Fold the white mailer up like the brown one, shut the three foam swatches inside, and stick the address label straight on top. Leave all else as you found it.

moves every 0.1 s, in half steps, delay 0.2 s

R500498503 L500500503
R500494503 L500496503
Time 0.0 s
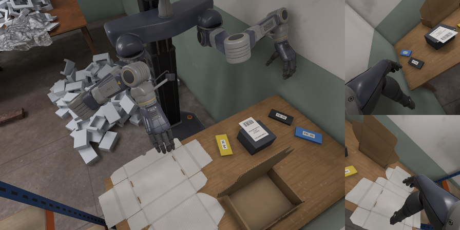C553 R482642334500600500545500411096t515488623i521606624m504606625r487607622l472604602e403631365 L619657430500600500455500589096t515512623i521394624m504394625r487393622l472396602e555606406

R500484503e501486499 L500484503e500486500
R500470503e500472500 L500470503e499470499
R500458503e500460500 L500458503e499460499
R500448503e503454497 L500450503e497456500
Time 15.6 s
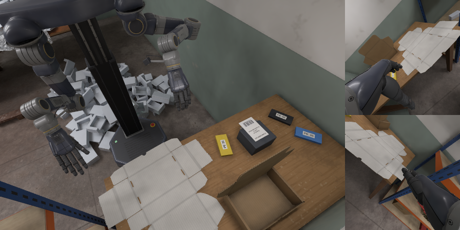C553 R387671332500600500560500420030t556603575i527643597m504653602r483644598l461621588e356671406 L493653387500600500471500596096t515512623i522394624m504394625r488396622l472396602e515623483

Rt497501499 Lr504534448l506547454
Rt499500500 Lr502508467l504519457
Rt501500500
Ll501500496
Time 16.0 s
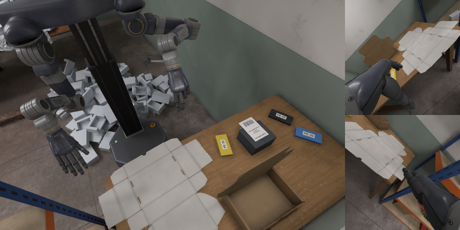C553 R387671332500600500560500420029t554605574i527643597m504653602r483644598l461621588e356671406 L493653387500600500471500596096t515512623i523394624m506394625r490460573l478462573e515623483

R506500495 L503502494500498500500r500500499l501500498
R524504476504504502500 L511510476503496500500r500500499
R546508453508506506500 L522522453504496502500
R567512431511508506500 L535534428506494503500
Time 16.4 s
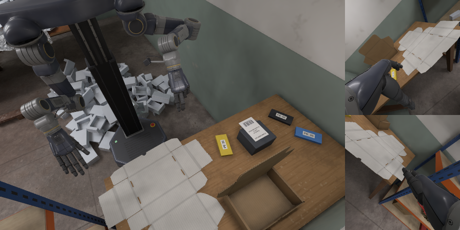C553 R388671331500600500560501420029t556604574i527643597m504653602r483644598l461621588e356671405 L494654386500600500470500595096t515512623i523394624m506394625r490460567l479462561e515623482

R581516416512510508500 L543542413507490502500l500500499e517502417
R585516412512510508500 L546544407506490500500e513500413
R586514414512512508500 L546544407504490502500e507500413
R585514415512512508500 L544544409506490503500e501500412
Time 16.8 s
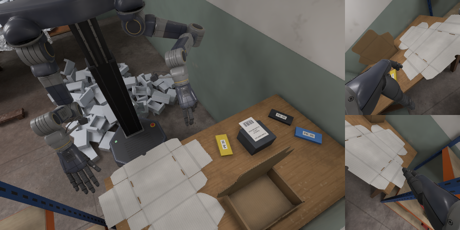C553 R406674313493599511553513416029t556604574i527643597m504653602r483644598l461621588e363666382 L504663367498600506464494593096t515512623i523394624m506394625r490460566l479461560e519624463

R580524419511510506500 L547544409507490502500e495500408
R567550431510508505500 L547548409506490500500e488500406
R546566453506506503500 L541556417503490500500e480504415
R521564478501504501500 L530568438503494500500e475514434
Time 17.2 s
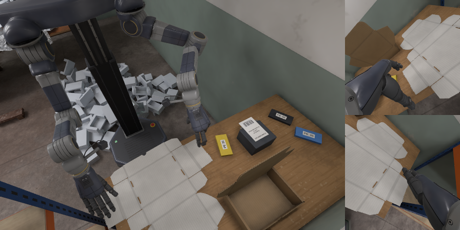C553 R422679298489597521546524415029t556604574i527643597m504653602r483644598l461621588e371657367 L513672350495599511458488590096t515512623i523394624m506394625r490460566l479461559e519624448

R503550497 L517574463500496500500e475524455
R496528504 L508564485e481524476
L501544499
L499522501
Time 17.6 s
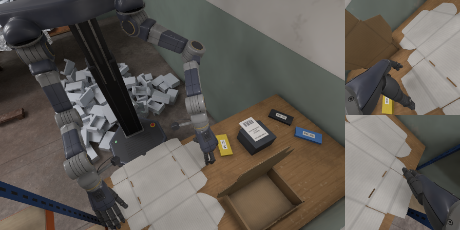C553 R426692293488596523544527414029t556604574i527643597m504653602r483645598l461621588e375653364 L519687337493599513455485588096t515512623i523394624m506394625r490460566l479461559e514626434

L499506501
hold
hold
R499508501 L497508500
R497520500 L496520498
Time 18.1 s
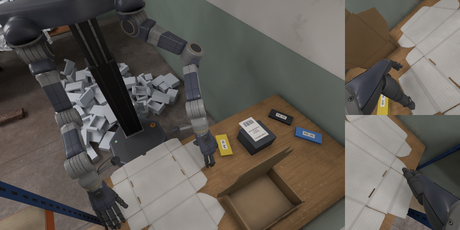C553 R426692293488597523544526414029t556604574i527643597m504653602r483645598l461621588e375654365 L519692337494599512455486588096t515512623i523394624m506394625r490460566l479461559e513629433

R497526500 L496526498
R496524498 L499524499
R496524498 L496524498
R494522500 L496522498
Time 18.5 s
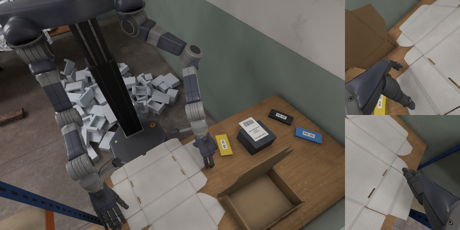C553 R426695293488597523544526414029t556604574i527643597m504653602r483645598l461621588e375654365 L519695337494599512455486588096t515512623i523394624m506394625r490460566l479461559e512630432

R494518505 L493516507
R492514510 L488514519
R491508517 L486512529
R489504526 L490512536m501503502e507504523
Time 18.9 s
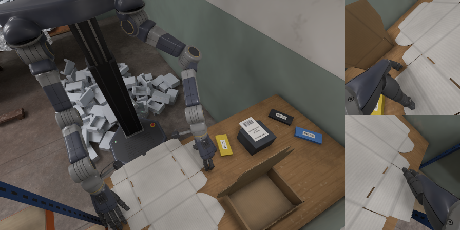C553 R425700293488597523544526414030t556604574i527643597m504654602r483645598l461621588e374655366 L518699336495599511454488588096t515512623i523394624m505394625r490460566l479461559e510632432

R487502536m500497503 L492510539506500503500m501508503
R488502543m500497504 L494508544m501511503
R489502548m500496505 L495508545i501500500m500514503
R491502549503500500500 L495510545m499514503
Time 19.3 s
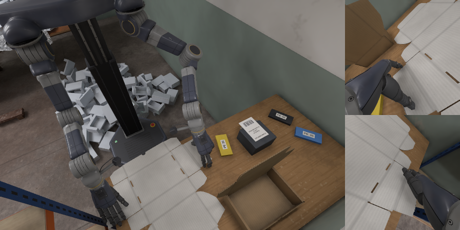C553 R423701298489597522544525414031t556604574i527643597m505656599r483645598l461621588e372659371 L517699342495599510455489589096t515512623i523394624m507384623r490460566l479461559e512634438

R489502550 L495510545m499514503
R489502550m500496505 L495510545m498514503
R489502550m500495505 L495510542m498513503
R491502549 L495510537m498512503
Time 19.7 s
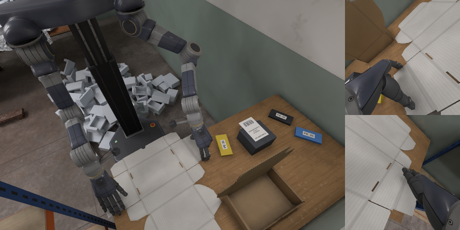C553 R421701307489597522544524414030t556604574i527643597m504655600r483645598l461621588e368664378 L516699349495599510455489589096t515512623i524394624m508390624r490460566l479461559e512636446

R492504545m501495505 L496510525
R492504539m501495505
R495502524m501495506
hold
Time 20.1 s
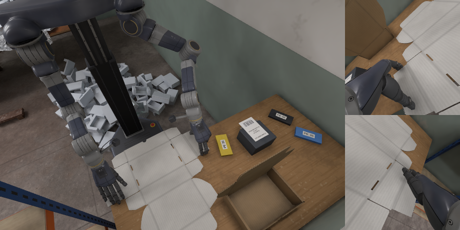C553 R419701317489597521544524414030t556604574i527643597m504654601r483645598l461621588e365667386 L515699355495599509455490589096t515512623i524394624m507394625r490460566l479461559e512637452

R498504504m501495506
Rl500499500
R498500504 L498508507t500496501i499508501m499508500
R501478501 L501488504m500506500e511484488
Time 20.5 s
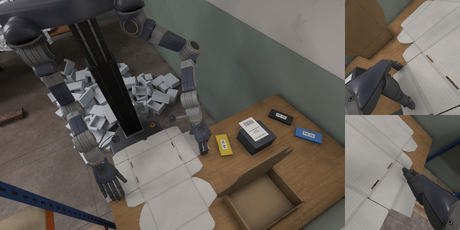C553 R419701319489597521544524414030t556604574i527643597m504654602r483645598l461621588e364668388 L515699355495599510455489589096t515512623i524394624m507395626r490460566l479461559e512637452

R504456507503494500500l499504495 L506466495505496506500t500496501m500505500e515474484
R503460545497476494500m501500500 L510452475496482514500t500494501i500502501
R498478593491458490500m500503496l499504495 L512454460489468524500t500487502i500505501m500504500r500500498l500499498
R493496620488448487500m500504496 L512464454484460528500t500496501i500502501m500501500r500500499l500499500
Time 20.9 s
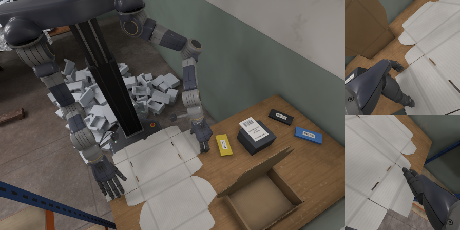C553 R419695321489597521548524415027t556604574i527643597m505649607r483645598l461619590e365667386 L517695354492599511453487587092t515508624i523402625m506400626r490460566l479461559e514635451

R492504626488444487500m499503497 L514474453483456529500t500492501i500504500m500505500r500500498l500500499
R495508623489446485500 L512482451483456532500t500505499i500497499m500499500r500500501l500500501e490506471
R496510614491450487500 L514484450482456530500e490504471
R494510595492458488500 L514482450482456530500e489506473
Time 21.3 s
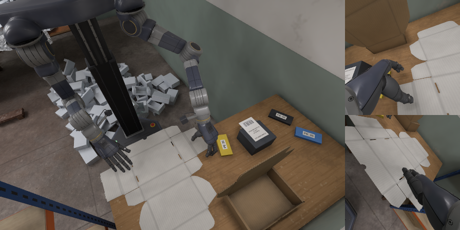C553 R419694346492599508578511439029t556604574i527643597m505653602r483645598l461620588e356671406 L519688343470595494432483571079t515499626i523406626m506404626r490460565l479461559e513635445

R495512575493466493500 L511482452482456530500
R496522555495476494500 L511484452482456530500
R497534538497484494500 L509486451483456532500
R496538520500492497500 L508494452483456532500
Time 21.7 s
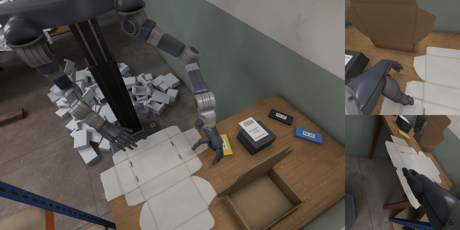C553 R418697365499600501593502464029t556604574i527643597m504653602r483645598l461620588e347669426 L521684331455584469417473548087t515504625i523402625m506402626r490460566l478461559e510636439

R498534507 L507502454483456532500
R499526501 L505512455481458533500
R499520501500500500500 L504520456480462534500e480510472
R499516501 L500526462481466533500
